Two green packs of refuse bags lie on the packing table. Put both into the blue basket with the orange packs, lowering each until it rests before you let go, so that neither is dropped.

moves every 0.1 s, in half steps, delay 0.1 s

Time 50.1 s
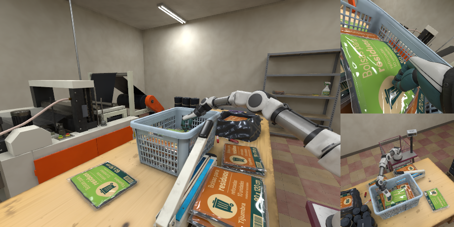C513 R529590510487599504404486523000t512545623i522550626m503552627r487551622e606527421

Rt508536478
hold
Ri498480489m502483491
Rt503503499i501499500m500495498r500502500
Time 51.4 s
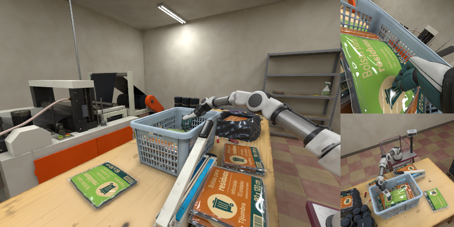C513 R529590510487599504404486523000t511549622i520544623m503552627r487547622e606527421

R500504496t499456504i504547504m499541502r497547503
R500504496t500443503i504553502m501549501r498547500
Rt502447499i501549495m501539497r501535496
R501500498t503471496i498532491m503520496r503517496
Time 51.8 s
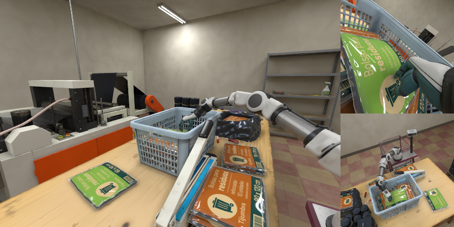C513 R529591510487599504404486523054t510516627i523583629m501587630r484589626e606527421

Ri497521492m502508497r503508497
Rt502496499
Ri498504498
R502494496i500495503r500501500
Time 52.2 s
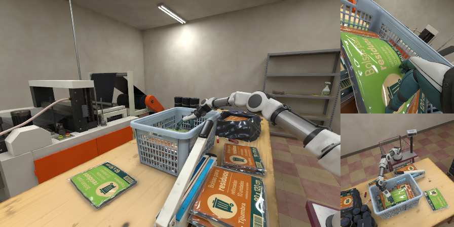C513 R529592510487599503404486523096t514488623i520617619m503607626r488606621e606528421

R502486496i501490505
R502474496t501500500i501490504
R502454496499502502500m501499500
R503428495503504504500i500498501
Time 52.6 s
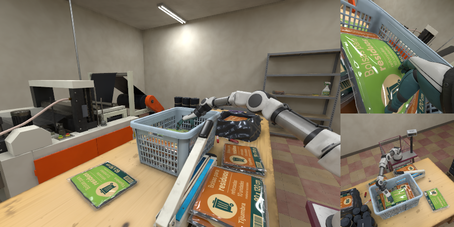C513 R529589510487599503404486523096t515487623i521607624m503607626r488607622e606526421

R502406496505506507500
R497388496506508510500
R495386497507510513500
R493380496509512514500
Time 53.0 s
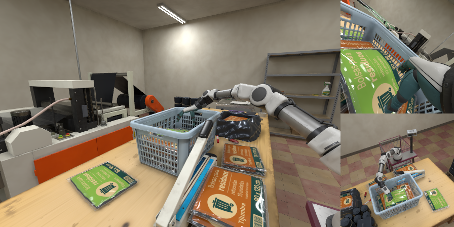C513 R529573510482598506405481527096t515488623i521606624m504606626r488607622e608519417

R490380493509512514500
R481384481507512513500
R467398463505514512500
R451420438503512511500
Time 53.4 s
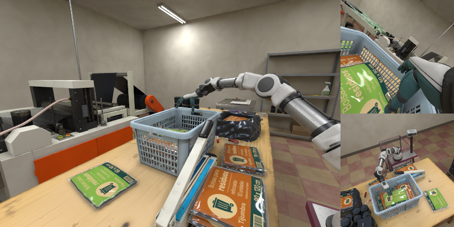C513 R525547508474595514411470534096t515488623i521606624m504606626r488607622e609504409

R439448419501510507500
R434474410499508506500
R432490406498508504500
R433496404496508503500
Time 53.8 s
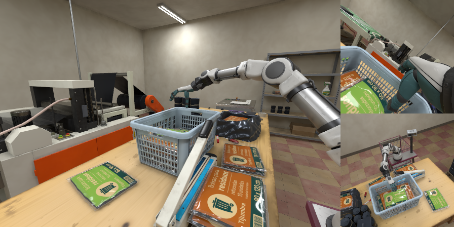C513 R514538495470594517415466540096t515488623i521606624m504606626r488607622e608494399

R430496400495508502500
R433496404496506503500
R430498405496506503500
R430496405496506503500
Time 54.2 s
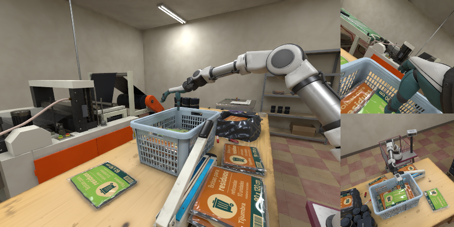C513 R499538476469594515418465545096t515488623i521606624m504606626r488607622e603485387

R429494402496506503500
R431496403496506503500
R433496404496508503500
R433496404496508503500
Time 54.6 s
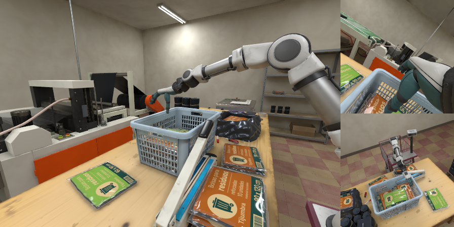C513 R485538457468594514421465550096t515488623i521606624m504606626r488607622e595481376

R431496403496506503500
R429498402495506502500
R430496405496506503500
R429496402496508503500
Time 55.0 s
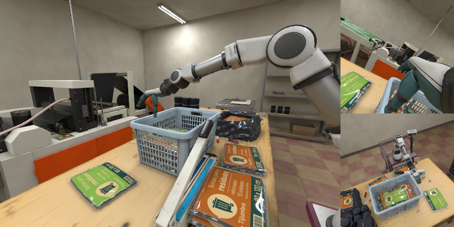C513 R470538438467593513424466555096t515488623i521606624m504606626r488607622e585479362

R433498404496508503500
R431502403496506503500
R434514410496506503500
R437536413496506503500
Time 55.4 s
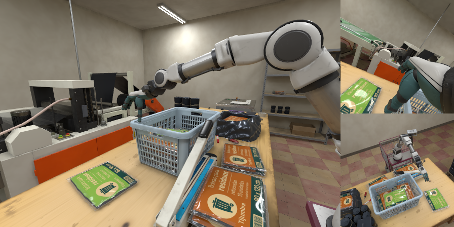C513 R455539418466593512428466560096t515488623i521606624m504606626r488607622e574481347

R446562422495506502500
R458586442
R474600464496502500500
R488608480
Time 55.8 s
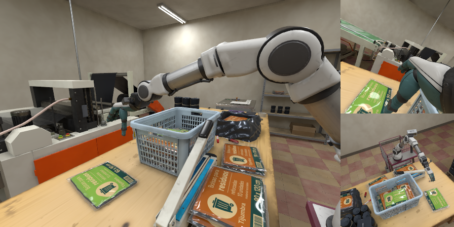C513 R444551403465593510430467564096t515488623i521606624m504606626r488607622e563488336

R494612486496500503500
R496614491496500503500
R497614494495500502500
R497616492
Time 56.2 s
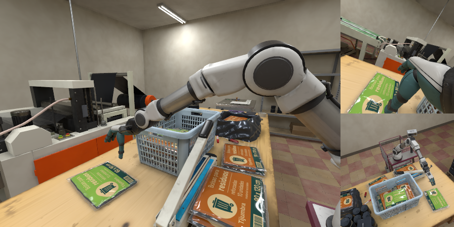C513 R441577400464593507431468565096t515488623i521606624m504606626r488607622e554497338

R497604492497498501500
R497584492497498501500
R500556496
R500526496
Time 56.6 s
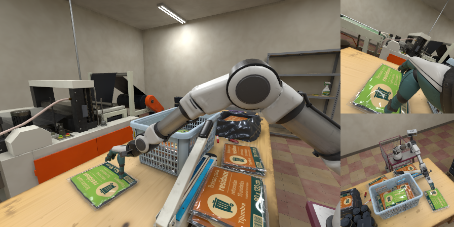C513 R440596399464593505430469565096t515488623i521606624m504606626r488607622e550503342

hold
hold
hold
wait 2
R501494498
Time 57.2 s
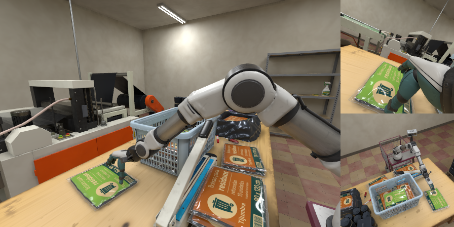C513 R440599398463593505430469565096t515488623i521606624m504606626r488607622e548505343

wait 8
R501496498
hold
hold
R498520504496498495500
R494544508492496489500
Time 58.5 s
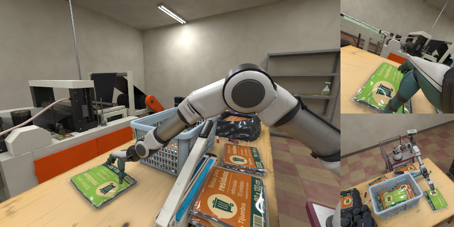C513 R440599398463593505430469565096t515488623i521606624m504606626r488607622e549504343

R491572513488492485500
R487582511487490482500
R494572512489492487500
R495550504494496495500
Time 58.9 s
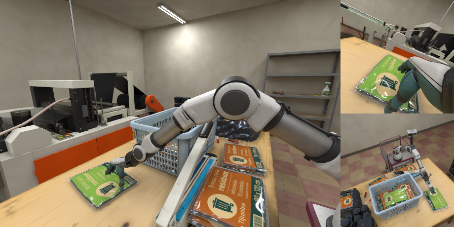C513 R438613400473596496425482563096t515488623i521606624m504606626r488607622e545513353

R499530502
R502520496
R503506499
hold
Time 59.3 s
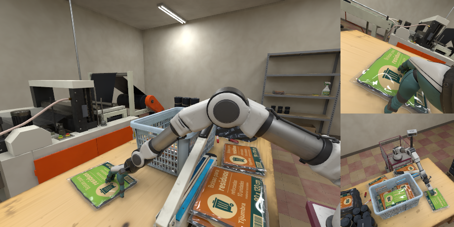C513 R438621401476597493423485563096t515488623i521606624m504606626r488607622e543519358

R501500498
hold
hold
Rm499500499
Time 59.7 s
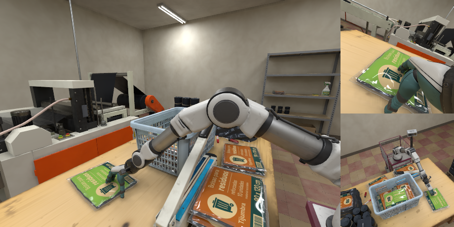C513 R438621401475597493423485562096t515488623i521606624m504607625r488607622e543519358

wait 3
Rm499499501
hold
hold
Rt500511502i500495502m500494501r500495500
hold
Rr500495500
Rt500505500i500496500m500495500r500495500
Rt500504500i500496500r500494500
